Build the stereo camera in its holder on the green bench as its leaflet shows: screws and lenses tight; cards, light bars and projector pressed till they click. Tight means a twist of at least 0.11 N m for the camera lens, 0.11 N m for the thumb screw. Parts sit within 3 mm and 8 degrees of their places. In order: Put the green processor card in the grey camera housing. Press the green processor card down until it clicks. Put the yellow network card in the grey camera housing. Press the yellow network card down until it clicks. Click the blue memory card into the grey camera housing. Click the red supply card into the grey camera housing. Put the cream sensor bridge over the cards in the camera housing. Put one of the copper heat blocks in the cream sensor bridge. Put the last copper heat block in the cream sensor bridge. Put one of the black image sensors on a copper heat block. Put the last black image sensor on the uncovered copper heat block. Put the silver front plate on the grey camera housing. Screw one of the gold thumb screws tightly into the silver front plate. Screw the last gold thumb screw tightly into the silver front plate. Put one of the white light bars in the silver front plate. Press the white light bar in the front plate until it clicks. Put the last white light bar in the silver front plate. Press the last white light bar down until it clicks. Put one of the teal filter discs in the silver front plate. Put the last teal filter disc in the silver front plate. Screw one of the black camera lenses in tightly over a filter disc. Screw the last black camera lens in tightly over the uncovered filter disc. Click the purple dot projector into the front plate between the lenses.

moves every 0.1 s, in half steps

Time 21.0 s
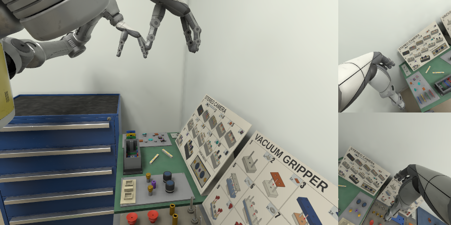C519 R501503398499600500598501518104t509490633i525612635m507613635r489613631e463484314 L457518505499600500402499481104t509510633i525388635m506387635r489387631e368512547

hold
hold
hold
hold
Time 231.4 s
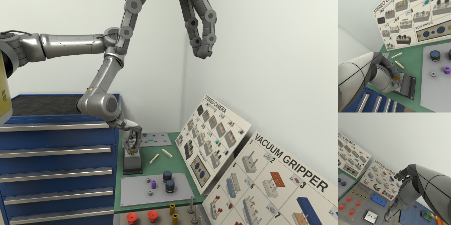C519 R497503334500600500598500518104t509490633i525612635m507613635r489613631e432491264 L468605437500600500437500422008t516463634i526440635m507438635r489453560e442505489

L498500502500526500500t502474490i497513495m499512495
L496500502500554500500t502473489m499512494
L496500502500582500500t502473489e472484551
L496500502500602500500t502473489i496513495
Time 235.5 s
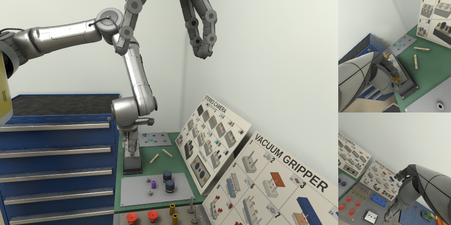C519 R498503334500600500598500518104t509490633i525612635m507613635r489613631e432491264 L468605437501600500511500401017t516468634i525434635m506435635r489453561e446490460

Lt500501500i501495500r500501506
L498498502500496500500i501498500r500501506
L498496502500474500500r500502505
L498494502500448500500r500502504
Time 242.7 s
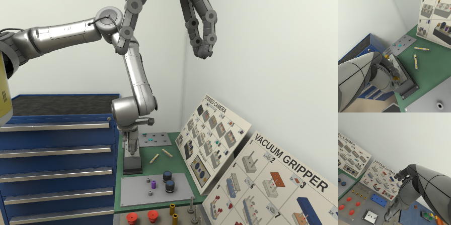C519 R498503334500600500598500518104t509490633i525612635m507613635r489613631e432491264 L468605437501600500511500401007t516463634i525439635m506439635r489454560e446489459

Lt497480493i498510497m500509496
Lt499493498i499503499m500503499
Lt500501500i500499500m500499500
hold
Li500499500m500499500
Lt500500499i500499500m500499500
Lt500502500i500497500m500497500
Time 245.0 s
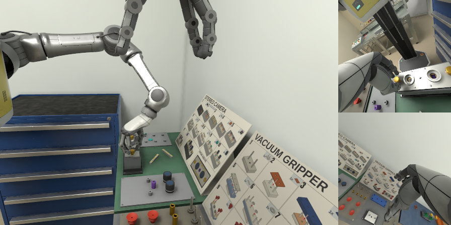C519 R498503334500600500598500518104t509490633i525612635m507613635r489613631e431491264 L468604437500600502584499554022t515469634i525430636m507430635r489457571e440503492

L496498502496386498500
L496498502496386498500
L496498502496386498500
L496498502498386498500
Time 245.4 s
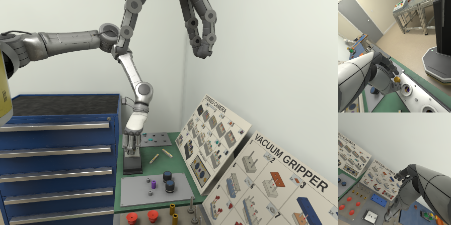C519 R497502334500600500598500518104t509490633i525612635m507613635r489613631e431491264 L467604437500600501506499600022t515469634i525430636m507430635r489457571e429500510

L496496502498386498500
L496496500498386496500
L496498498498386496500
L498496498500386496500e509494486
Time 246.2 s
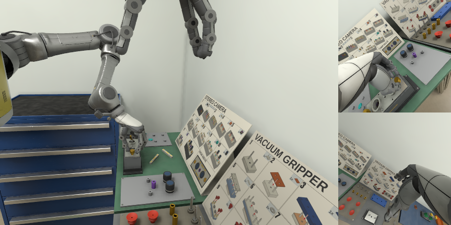C519 R497502334500600500598500518104t509490633i525612635m507613635r489613631e432491264 L468604437499600498400499496022t515469634i525430636m507430635r489457571e429501510

L496500498504386498500
L496500498504390498500e557528412
L496502498504408500500
L496500500504432500500t500499500i500502500m500501500
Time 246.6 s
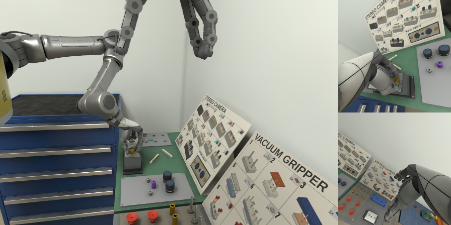C519 R498503333500600500598500518104t509490633i525612635m507613635r489613631e432491264 L468605436500600499428499430022t515469634i525430636m507430635r489457571e439507495

L496498500504462500500t501496500i500505500m500504500
L496498502504486500500i500505500m500505500
L496498502t501497500i500506500m500504500
Lt500501500i500506500m500504500
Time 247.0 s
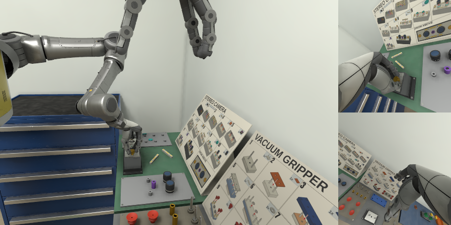C519 R497502334500600500598500518104t509490633i525612635m507613635r489613631e432491264 L467605437500600500437500423014t516466634i526436636m507435635r489457571e441509491

Li500506500m500504500
Li500501499m500505500
Lt500499500i499503499m500500499
Lt501489497i498508497m500504497r500500499
Lt502479493i498512495m499508495r500500497
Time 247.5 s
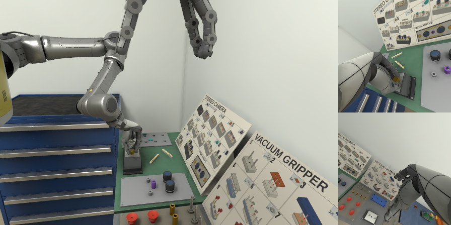C519 R498503334500600500598500518104t509490633i525612635m507613635r489613631e432491264 L468605437500600501437501423011t516465634i526439636m507437635r489457571e441509491

L496498500500504500500t502481494i498512496r500500497
L498498500500526500500t501483494r500500497
L498498502500552500500t501483495m500508497r500500497e483486533
L498498502498580500500t501482494r500500497e470478553
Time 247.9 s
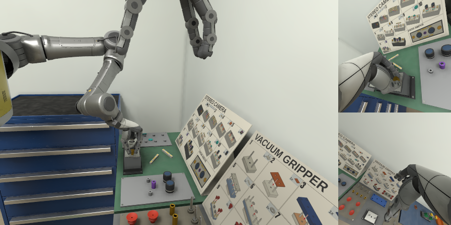C519 R498503334500600500598500518104t509490633i525612635m507613635r489613631e432491264 L468605436500600501427501431008t516464633i526440636m506438634r489457567e440508494

L496498502498602500500t501479493i497512495m500510496r500500497e457472572
L496498502498612500500t502476491i496513494m500511495r500499497
L496498502500614500500t502475490i496514494r500499497e443472578
L496498502500614500500t502475490e441482574
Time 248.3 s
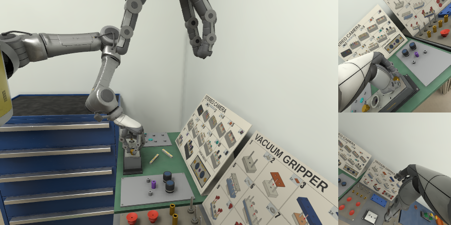C519 R497502334500600500598500518104t509490633i525612635m507613635r489613631e432491264 L468605436500600501400500498008t516463634i526440636m507439635r489456563e430502509

L496498504498616500500t502475490r500499498
L496498504498616500500t502475490
L498498504498614500500t502476490m499512494r500499499
L498498502498614502500t502476490r500498499
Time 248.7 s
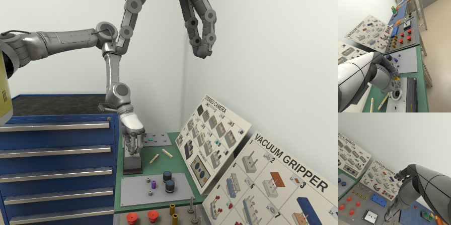C519 R497502334500600500598500518104t509490633i525612635m507613635r489613631e431491264 L467605436501600501440500580007t516463633i526440636m507438635r489455561e423498516

L498498504498614502500t502476490e529492465
L498498504500614502500t502476491
L498496504502612502500t502476490
L498496502500614502500t502476491e554524432
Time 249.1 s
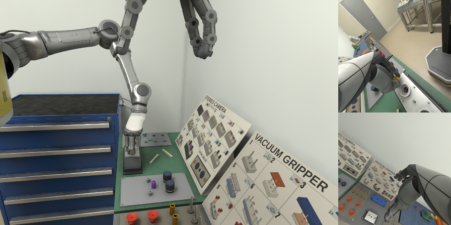C519 R498503334500600500598500518104t509490633i525612635m507613635r489613631e432491264 L467605437501600500519499598007t516463633i526440636m507438635r489453560e430497507

L500498502500614502500t501476491e552540432
L500498502502614500500t501476491
L498498502502614500500t501476491
L498498502502614502500t501476491
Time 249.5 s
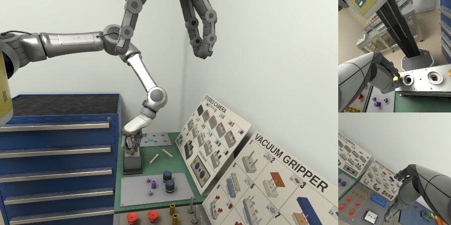C519 R498502334500600500598500518104t509490633i525612635m507613635r489613631e431491264 L467605437501600499580499560007t516463633i526440636m507438635r489453560e440502492

L498498500504612500500t501476490
L498498500504612500500t501476490
L498498500502614500500t501476490e523502421
L498498500502614500500t501475490
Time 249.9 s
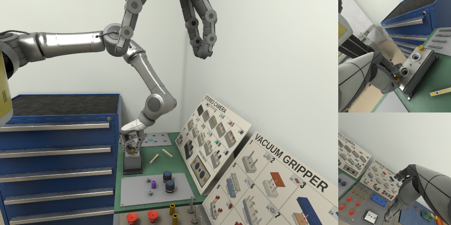C519 R498503334500600500598500518104t509490633i525612635m507613635r489613631e432491264 L467605437501600500598499481008t516464633i526441636m507439635r489453560e446502475

L498498500502614500500t501475490
L498498500502614500500t501476491
L498498500502610500500t501476491
L498498500502594500500t501476491
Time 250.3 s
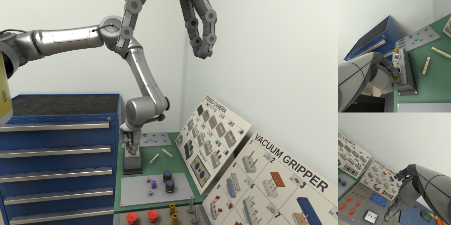C519 R497502334500600500598500518104t509490633i525612635m507613635r489613631e432491264 L468605437500600500543500410008t516464633i526441636m507439634r489453560e447495464

L496498500502570500500t501475491
L496498500502538500500t501475491
L496498500500514500500t501475490
Lt501479492i497513495m499510496
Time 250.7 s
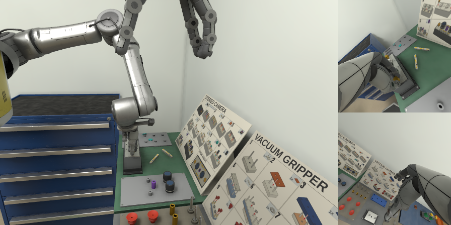C519 R498502334500600500598500518104t509490633i525612635m507613635r489613631e432491264 L468605437500600500511500401007t516463634i526441636m507439635r489453560e446491461

Lt500484494i497511495m499507496
Lt500488496i498508497m500506497
Lt500496499i499503499m500502499
Lt500499500i500499500m501500500
Lt500501500m500499500
hold
L498498502i499500500m500499500
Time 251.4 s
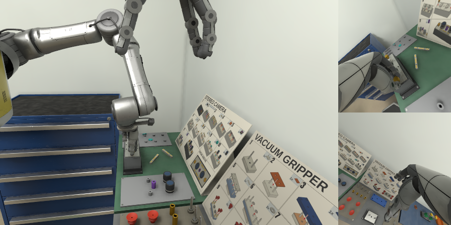C519 R498502334500600500598500518104t509490633i525612635m507613635r489613631e432491264 L468605437500600500511500401012t516466634i526438636m507437635r489453560e446491461

Lt500502500i500498500m500497500
Lt499505500i500492499m500493500r500501503
Lt499505500i500490499m500493500r500503506
Lt500502500i499494499m500497500r500503507
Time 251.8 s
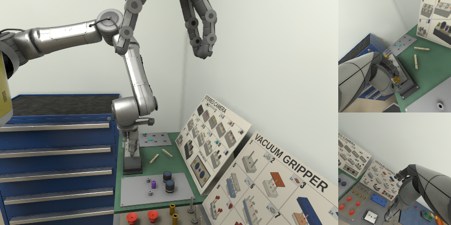C519 R498502334500600500598500518104t509490633i525612635m507613635r489613631e432491264 L468605437500600500511500401024t515470634i526430635m507430635r489455565e446491461

L498498502500496498500t500499500i499499500r500502507
L498498502500474498500
L498496502500448500500r500500503e504522508
L498496502500420500500
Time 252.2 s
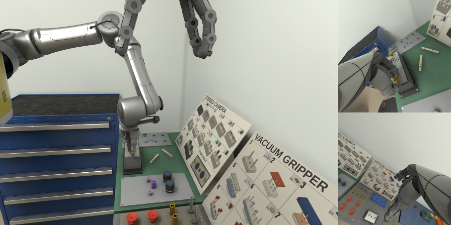C519 R497502334500600500598500518104t509490633i525612635m507613635r489613631e432491264 L468605437501600501537500407022t515469634i525430635m507430635r489457570e447493462

L498496502498398500500r500500501
L498496502498388500500
L498498504498386500500
L496498504498386500500e490534564
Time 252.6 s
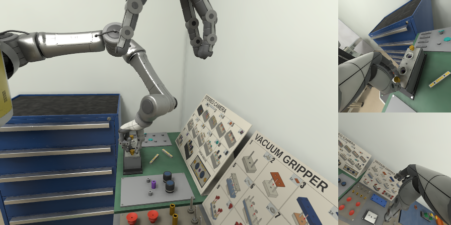C519 R498503334500600500598500518104t509490633i525612635m507613635r489613631e432491264 L468604437501600501593500463022t515469634i525430635m507430635r489457571e447501472

L496498504498386498500
L496498504498386498500
L496500502498386500500
L496498502496386500500e461510591
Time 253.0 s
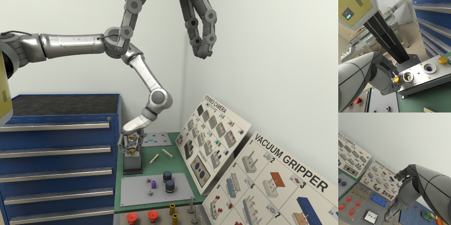C519 R498502334500600500598500518104t509490633i525612635m507613635r489613631e432491264 L468604437500600502589499545022t515469634i525430635m507430635r489457571e442505489

L496498504496386498500
L496498504496386498500
L496498502496386498500
L496498500498386498500
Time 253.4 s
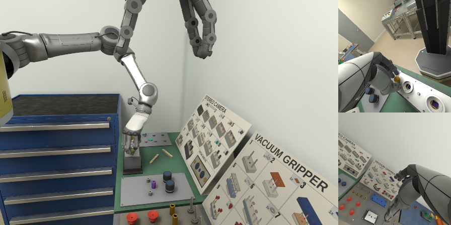C519 R497502334500600500598500518104t509490633i525612635m507613635r489613631e431491264 L468604437500600501527499596022t515469634i525430635m507430635r489457571e431503507

L496498500498386498500
L496498500498386498500
L496498500498386496500
L496496498498386496500
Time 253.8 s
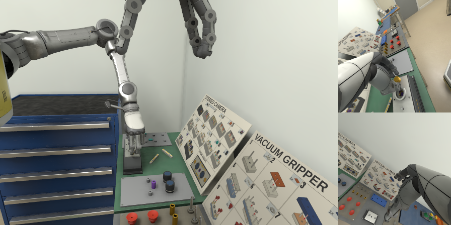C519 R497502334500600500598500518104t509490633i525612635m507613635r489613631e432491264 L468604437499600501446499584022t515469634i525430635m507430635r489457571e424496514

L498496496498386496500e511486484
L498498498500386496500e514532495
L494502504502388498500e522560493
L492502504502388500500
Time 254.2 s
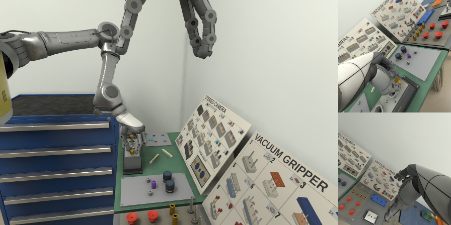C519 R497502334500600500598500518104t509490633i525612635m507613635r489613631e432491264 L468604437500600499401500517022t515469634i525430635m507430635r489457571e427499512

L494502502502386500500e556540434
L494502498504386498500
L496502496504390498500e557534412
L496502498504408500500
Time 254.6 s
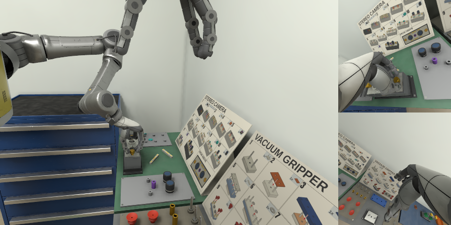C519 R498503334500600500598500518104t509490633i525612635m507613635r489613631e432491264 L468605437500600498420499440022t515469634i525430635m507430635r489457571e437507499

L496500500504430500500t500499500
L496498500504462500500t501496500i500503500m500504500
Lm500504500
L494498502502498500500t501496500i500503500m500505500
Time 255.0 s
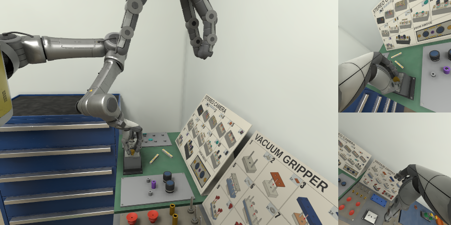C519 R498503334500600500598500518104t509490633i525612635m507613635r489613631e432491264 L468605437500600500437500423016t516466634i525433635m507434635r489457571e441510492

Lt500497500i500504500m500504500
Lt500502500m500505500
Li500504500m500505500
Li500504500m499500500
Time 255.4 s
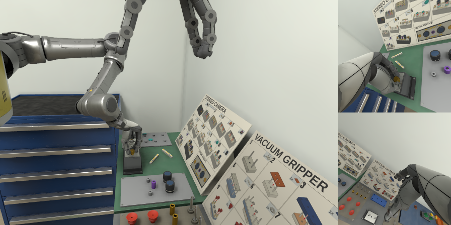C519 R498502334500600500598500518104t509490633i525612635m507613635r489613631e432491264 L467605437500600500437501422014t516467634i525436635m507437636r489457571e441510492

Li500502500m500499499
Lt501490498i499503499m500506498r500500499
Lt502479494i498508497m500511496r500500497
Lt503473490i498512495m499515494r500500497
L498500502500504500500t501482494i499509496m499510495r500500497
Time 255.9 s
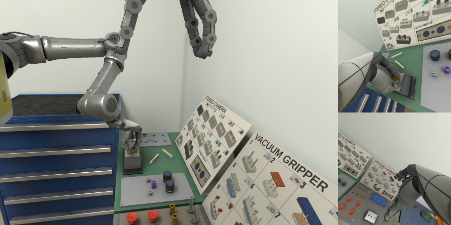C519 R498502334500600500598500518104t509490633i525612635m507613635r489613631e432491264 L467605437500600500437501423009t516464634i525438635m507438635r489457569e441510492

L498500502500526500500t501484494r500500497e494490510
L498498502500552500500t501484494i498507497r500500497
L498498502500580500500t501481493i498509497m499511495r500500497
L498498502498602500500t502478492i498510496m499512494r500499497e455476574
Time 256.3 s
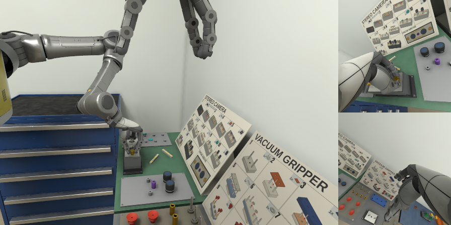C519 R498503334500600500598500518104t509490633i525612635m507613635r489613631e431491263 L467605437500600501414500449009t516464633i525438635m506439635r489457565e438507498

L498498502498612500500t502475490i498511495m499513493r500499497e447470576
L496498502498614498500t502475490
L496498502498614498500t502476490i498511496m500512494r500499498e444472566
L496498502498614500500t502476491
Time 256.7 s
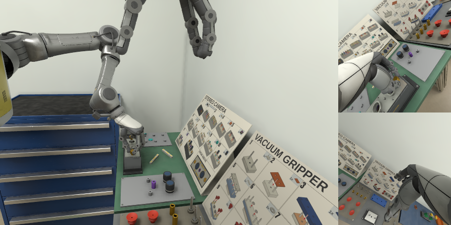C519 R497502334500600500598500518104t509490633i525612635m507613635r489613631e432491264 L467605436501600501402500519008t516463633i525438634m505439635r489456562e427501512

L498498502500614502500t501476491r500499499
L498498502498616502500t501476491r500498499
L498498502498614500500t501476491
L498498502498614500500t501476491
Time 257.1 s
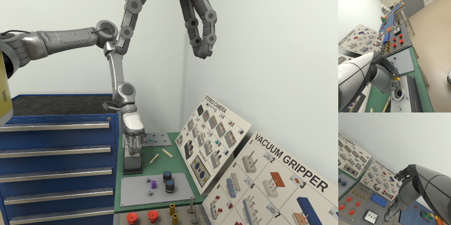C519 R498502334500600500598500518104t509490633i525612635m507613635r489613631e432491264 L467605437501600501458500591008t516463633i526439635m506439635r489453560e424497515

L498498502500614502500t501476490m500513493
L498498502500614502500t501476490e550516440
L498498502500614502500t501477490
L498498502502612502500t501477491e553534428
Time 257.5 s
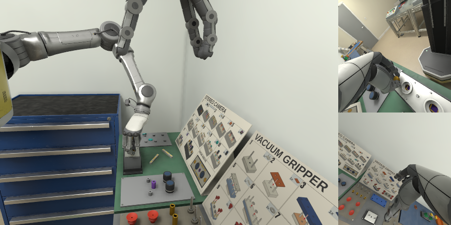C519 R498503334500600500598500518104t509490633i525612635m507613635r489613631e432492264 L467605437501600500540500592008t516463633i526439635m508438635r489453560e433499504

L498498502502612502500t501477491m498514493
L498498502502614500500t501477491
L498498502502614500500t501477491
L498498500504612500500t501477491
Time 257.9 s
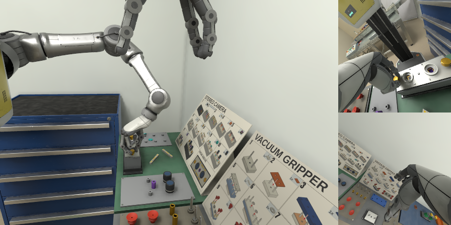C519 R498503334500600500598500518104t509490633i525612635m507613635r489613631e431491264 L467605437501600499591499542008t516463633i526439635m506439635r489453560e442503487

L498498500504612500500t501476491e529512419
L498498502502612500500t501476491
L498498502502612500500t501476491
L498498500504614500500t501476491e511468424
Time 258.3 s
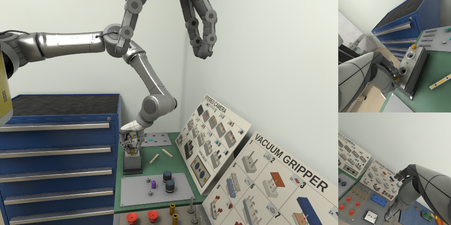C519 R498502334500600500598500518104t509490633i525612635m507613635r489613631e432491264 L468605437500600499587499451008t516463633i526439635m506439635r489453560e447502472

L498498500502614500500t501476490i497510496
L496498502502610500500t501476490
L496498502502590500500t501476490
L496498500502568500500t500476490
